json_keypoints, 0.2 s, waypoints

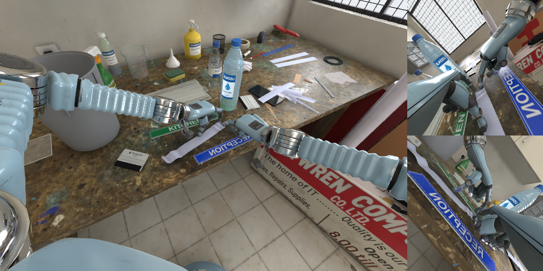R 581 24 916, 25 -2 -97, 62 77 14, 0, tips 35 119 86, 32 166 127, 6 62 69, -9 58 63, -21 58 57. L 574 145 939, 6 -4 -100, -86 50 -8, 55, tips 16 -34 127, 16 -143 128, 7 -69 81, -9 -63 72, -20 -61 62. Head 17 49. Camera 101 23 1436, 63 20 -75, 30 -96 0
{"right": {"points": [551.1, 27.1, 1032.2, 575.3, 16.6, 914.7, 587.6, 32.1, 917.5], "thumb": [34.5, 119.3, 85.7], "index": [31.9, 166.4, 126.8], "middle": [6.1, 62.5, 68.9], "ring": [-9.2, 58.2, 62.6], "little": [-21.0, 57.8, 56.6]}, "left": {"points": [565.8, 149.7, 1059.1, 541.2, 163.8, 936.6, 606.1, 126.0, 942.3], "thumb": [16.2, -34.4, 126.6], "index": [16.1, -143.5, 127.6], "middle": [6.7, -68.9, 81.4], "ring": [-9.1, -62.6, 71.5], "little": [-20.4, -60.6, 62.3]}, "head": [0.301, 0.849]}

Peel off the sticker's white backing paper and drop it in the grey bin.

{"right": {"points": [550.8, 27.6, 1029.9, 574.6, 16.3, 912.4, 587.0, 31.8, 915.1], "thumb": [34.7, 119.1, 85.7], "index": [31.9, 164.2, 128.1], "middle": [5.9, 61.8, 69.3], "ring": [-9.5, 58.1, 62.5], "little": [-20.8, 58.0, 57.1]}, "left": {"points": [563.1, 144.7, 1051.8, 536.0, 159.6, 929.9, 601.7, 122.7, 934.2], "thumb": [16.3, -34.4, 126.7], "index": [16.1, -143.7, 127.7], "middle": [6.7, -68.8, 81.3], "ring": [-9.2, -62.6, 71.6], "little": [-19.7, -60.6, 61.8]}}
